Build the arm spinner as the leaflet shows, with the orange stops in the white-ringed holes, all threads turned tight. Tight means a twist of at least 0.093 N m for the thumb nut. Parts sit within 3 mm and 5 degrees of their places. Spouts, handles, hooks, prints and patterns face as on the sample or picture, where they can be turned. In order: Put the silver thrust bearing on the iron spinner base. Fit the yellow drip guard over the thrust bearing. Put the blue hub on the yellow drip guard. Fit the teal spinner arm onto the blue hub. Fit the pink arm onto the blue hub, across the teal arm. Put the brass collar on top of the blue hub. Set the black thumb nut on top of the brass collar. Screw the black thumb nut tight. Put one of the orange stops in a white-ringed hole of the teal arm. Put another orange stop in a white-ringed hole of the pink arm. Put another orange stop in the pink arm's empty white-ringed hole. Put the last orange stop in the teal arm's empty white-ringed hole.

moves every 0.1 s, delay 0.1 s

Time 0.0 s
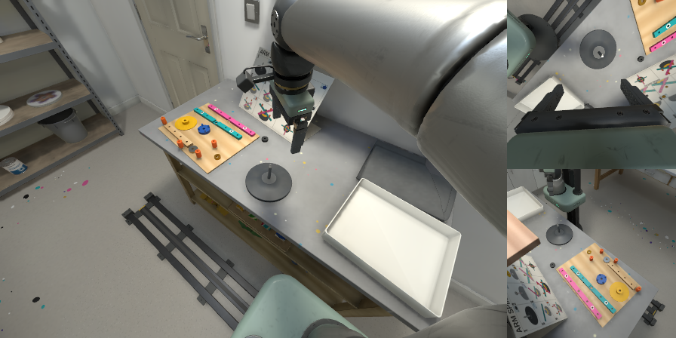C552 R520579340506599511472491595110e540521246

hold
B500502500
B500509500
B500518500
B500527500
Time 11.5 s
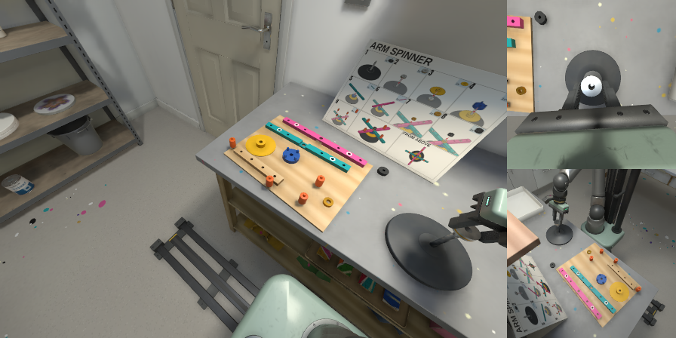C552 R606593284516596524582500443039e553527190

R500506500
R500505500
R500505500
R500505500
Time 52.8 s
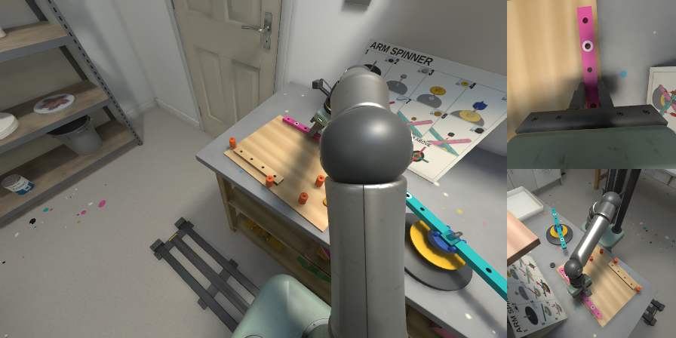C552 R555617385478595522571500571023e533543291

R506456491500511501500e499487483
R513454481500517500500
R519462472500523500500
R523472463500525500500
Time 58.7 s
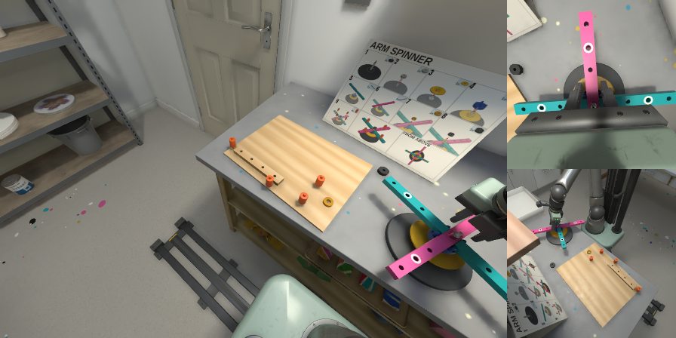C552 R614599288528595512540500408034e562525199

R461480517500485500500e509504493
R454492520500483501500e510503498
R451501522500482501500e509501504
R450505523500482500510e507499509
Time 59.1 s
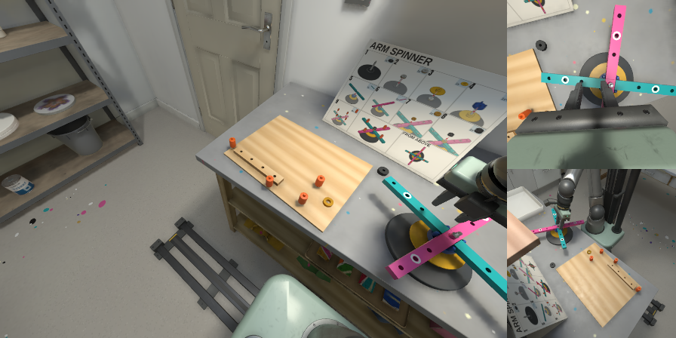C552 R598591295524595518559500419034e565527196

R450507522499481500500e505497512
R450508521499481501500e504496515
R451510521500482501500e502495518
R452513521500482501500e499494521
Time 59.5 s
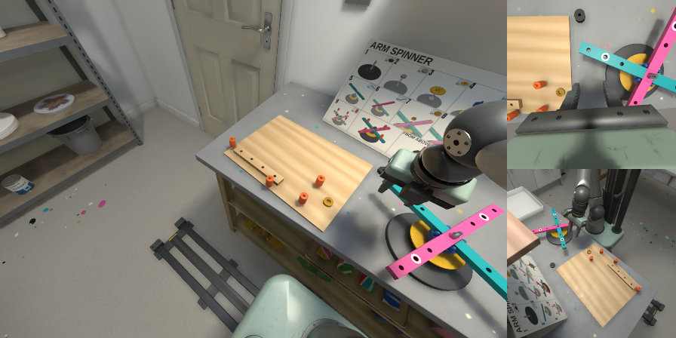C552 R576594305518596523579500439044e568526202

R455518520500482501500e497493523
R461523517500483501500e494493523
R474524511500488500500e494495517
R488521505501493500500
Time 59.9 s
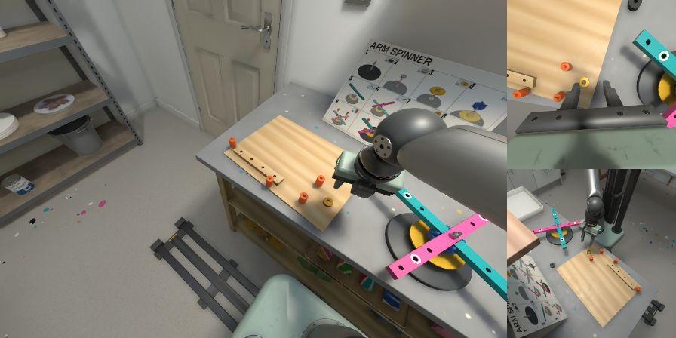C552 R556602314511596527593500463044e566523212

R496512502
R499504501500499501500
hold
R501500500500500500500
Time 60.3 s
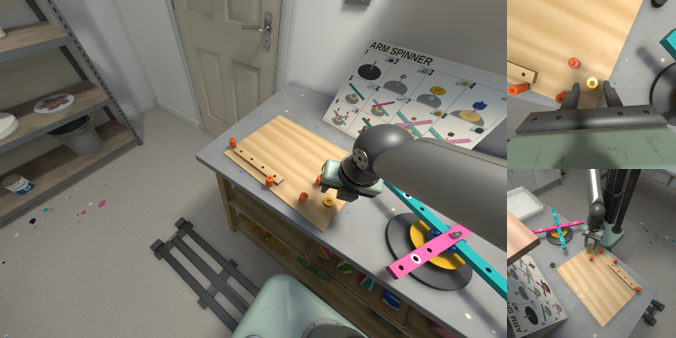C552 R553608315509596528595500469044e565522215

R501501500
R500509500
R500518499
R500523499
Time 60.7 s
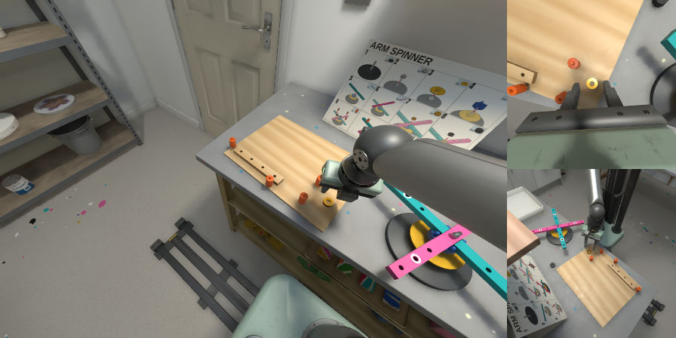C552 R553609315509596528595500469044e564522216

R501523500
R500518500
R500511500
R500505500
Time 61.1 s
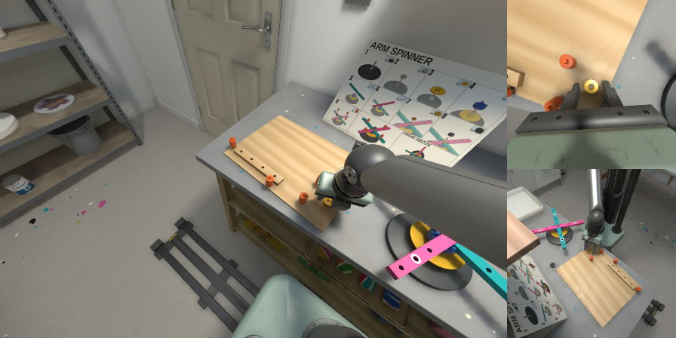C552 R553619315509596528595500469044e561521219

hold
hold
R500500500500500500473
hold
